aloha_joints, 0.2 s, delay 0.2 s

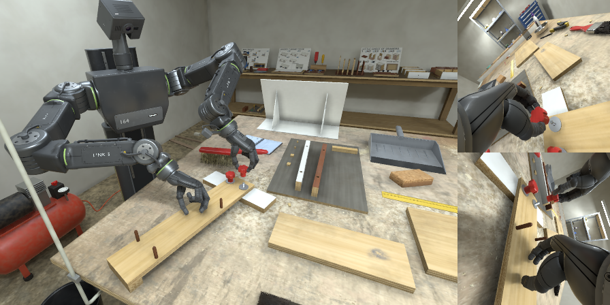R joints 75 31 -84 92 52 -49 -4, 615 -43 45, 42 -18 -89, 42 91 2, 28, tips 12 19 104, 20 60 105, 6 60 105, -8 34 56, -18 33 50. L joints 115 23 -127 91 75 -70 106, 606 147 106, 0 0 -100, -82 -57 0, 23, tips 13 -21 104, 20 -56 105, 5 -56 105, -9 -36 47, -19 -35 42. Torso joints 598. Base. Camera 1089 -268 476, -72 53 -45, 61 79 -3
[2.006, 0.396, -2.217, 1.586, 1.314, -1.226, 1.846, 0.28, 0.013, -0.021, 0.104, 0.020, -0.056, 0.105, 0.005, -0.056, 0.105, -0.009, -0.036, 0.047, -0.019, -0.035, 0.042, 1.308, 0.540, -1.461, 1.601, 0.916, -0.855, -0.076, 0.35, 0.012, 0.019, 0.104, 0.020, 0.060, 0.105, 0.006, 0.060, 0.105, -0.008, 0.034, 0.056, -0.018, 0.033, 0.050, 0.598, 0.000, 0.000, 0.000]

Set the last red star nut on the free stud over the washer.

[1.957, 0.384, -2.227, 1.571, 1.275, -1.204, 1.876, 0.10, 0.014, -0.039, 0.099, 0.019, -0.047, 0.103, 0.004, -0.046, 0.101, -0.009, -0.036, 0.047, -0.018, -0.035, 0.042, 1.305, 0.534, -1.469, 1.590, 0.919, -0.857, -0.083, 0.37, 0.012, 0.019, 0.104, 0.022, 0.062, 0.106, 0.006, 0.060, 0.105, -0.008, 0.034, 0.055, -0.018, 0.033, 0.050, 0.598, 0.000, 0.000, 0.000]
